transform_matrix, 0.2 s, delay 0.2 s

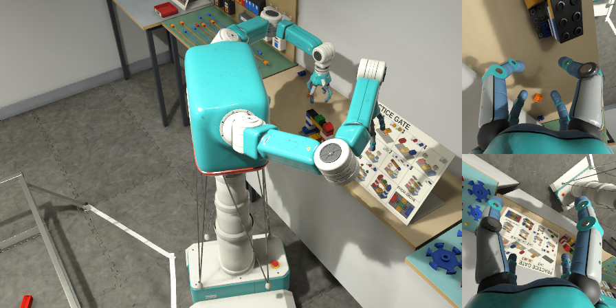R 383 -293 408, -1 0 -100, -15 99 0, 126, tips 0 -73 123, 72 0 123, 0 72 123, -72 0 123. L 426 282 137, -1 5 -100, -77 -64 -2, 71, tips 0 47 123, 37 0 123, 0 -37 123, -39 0 124. Base. Camera -108 -1381 1375, 6 74 -67, 99 -13 -5
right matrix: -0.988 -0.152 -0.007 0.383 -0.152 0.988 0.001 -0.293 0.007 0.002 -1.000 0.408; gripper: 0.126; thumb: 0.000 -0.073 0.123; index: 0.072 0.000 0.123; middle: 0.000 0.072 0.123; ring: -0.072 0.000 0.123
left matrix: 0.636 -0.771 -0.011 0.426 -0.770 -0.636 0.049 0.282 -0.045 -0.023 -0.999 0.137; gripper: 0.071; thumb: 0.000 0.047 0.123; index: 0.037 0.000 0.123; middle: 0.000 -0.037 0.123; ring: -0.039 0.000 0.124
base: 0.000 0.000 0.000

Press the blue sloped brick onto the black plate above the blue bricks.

right matrix: -0.988 -0.152 -0.007 0.383 -0.152 0.988 0.000 -0.293 0.007 0.001 -1.000 0.408
left matrix: 0.776 -0.631 0.008 0.432 -0.631 -0.775 0.029 0.381 -0.012 -0.028 -1.000 0.117; gripper: 0.047; thumb: 0.000 0.033 0.122; index: 0.026 0.000 0.122; middle: 0.000 -0.026 0.122; ring: -0.027 0.000 0.122
